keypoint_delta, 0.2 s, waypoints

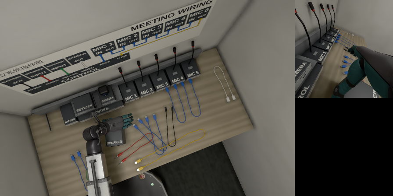R -173 1216 108, -4 96 29, 98 -2 19, 93, tips 15 -35 107, 21 125 104, 4 128 107, -12 127 104, -30 118 84. Base. Camera 1404, 0 98 18, 100 0 0

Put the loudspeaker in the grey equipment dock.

R493498470501501495502503491t500507506i500496503m500495504r500496504l501498502 B500500500
